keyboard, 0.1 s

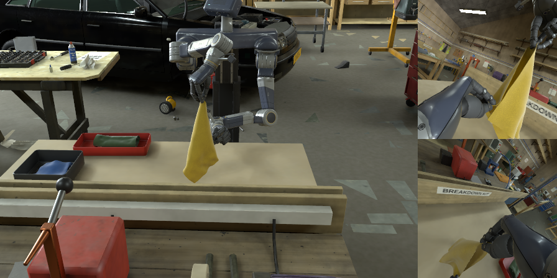R -35 558 1565, 0 100 0, -82 0 -58, 0, tips 14 41 125, 23 49 125, 4 51 126, -10 43 56, -22 42 51. L 11 779 1636, -47 20 -86, -74 44 51, 0, tips 13 -43 124, 26 -47 124, 5 -50 126, -9 -40 58, -21 -40 52. Base. Camera 1744, 0 43 90, 100 1 0

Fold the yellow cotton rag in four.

R> f1 q1 L> d2 r2 i1
